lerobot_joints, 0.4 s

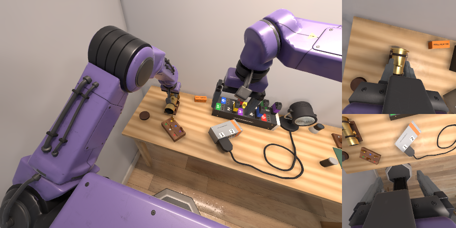R joints 136 28 66 100 98 102 -150, 444 -75 324, 0 0 -100, 0 -100 0, 94. L joints 130 -15 -4 86 27 -25 2, 646 186 112, 41 1 -91, 3 -100 0, 29. Torso joints 663. Camera 120 23 651, 57 19 -80, 31 -95 0
{"right_j1.pos": 136.3, "right_j2.pos": 27.9, "right_j3.pos": 65.8, "right_j4.pos": 100.2, "right_j5.pos": 97.5, "right_j6.pos": 102.4, "right_j7.pos": -150.4, "right_grip.pos": 100, "left_j1.pos": 130.3, "left_j2.pos": -14.9, "left_j3.pos": -4.1, "left_j4.pos": 85.9, "left_j5.pos": 26.7, "left_j6.pos": -24.8, "left_j7.pos": 1.9, "left_grip.pos": 31, "t1.pos": 663.1}

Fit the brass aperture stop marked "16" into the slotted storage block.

{"right_j1.pos": 136.3, "right_j2.pos": 28.0, "right_j3.pos": 65.8, "right_j4.pos": 100.3, "right_j5.pos": 97.5, "right_j6.pos": 102.4, "right_j7.pos": -150.4, "right_grip.pos": 100, "left_j1.pos": 127.1, "left_j2.pos": -14.8, "left_j3.pos": -4.1, "left_j4.pos": 85.1, "left_j5.pos": 26.1, "left_j6.pos": -21.8, "left_j7.pos": 1.1, "left_grip.pos": 31, "t1.pos": 663.1}
